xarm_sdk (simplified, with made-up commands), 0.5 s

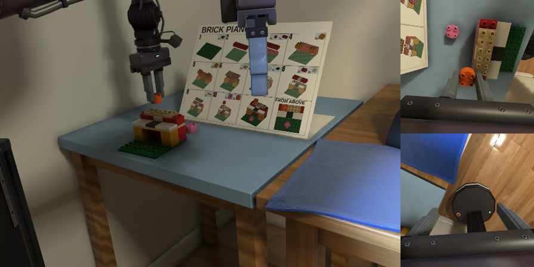R 372 44 1008, 0 0 -100, 0 -100 0, 110. L 105 493 873, 0 1 -100, -48 -88 -1, 30. Base. Camera 360 -494 1129, -13 93 -35, 99 11 -9
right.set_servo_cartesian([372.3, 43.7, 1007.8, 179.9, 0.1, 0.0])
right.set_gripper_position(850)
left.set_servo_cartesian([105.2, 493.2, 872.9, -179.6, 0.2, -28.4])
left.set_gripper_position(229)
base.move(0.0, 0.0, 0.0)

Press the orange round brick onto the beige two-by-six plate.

right.set_servo_cartesian([373.0, 44.6, 1007.7, 179.9, 0.1, 0.0])
left.set_servo_cartesian([97.8, 463.1, 874.3, -179.7, 0.1, -28.6])
left.set_gripper_position(1)
